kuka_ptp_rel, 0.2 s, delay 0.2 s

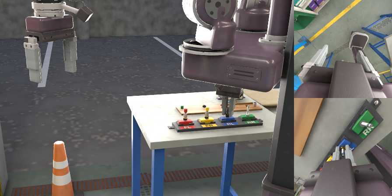R joints 53 53 54 103 0 -31 36, 158 -318 50, 0 -1 -100, -100 -2 0, 18. L joints 43 7 35 96 0 42 -43, 323 432 357, 0 0 -100, 0 -100 0, 94. Torso joints 945. Base. Camera -262 970 562, 50 -80 -33, -85 -53 1

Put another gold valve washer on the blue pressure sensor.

R: GRIP(32.8)
